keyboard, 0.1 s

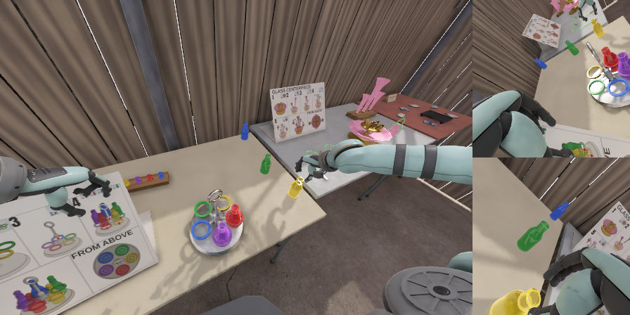R 272 441 392, 0 100 0, -27 0 96, 38, tips 13 14 105, 20 65 106, 6 65 106. L -279 299 174, 0 100 0, -47 0 -88, 22, tips 13 -15 104, 13 -63 105, 6 -36 63. Base. Head -18 35. Camera 572, 3 68 73, 100 -5 0

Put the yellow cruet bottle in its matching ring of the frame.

R> f1
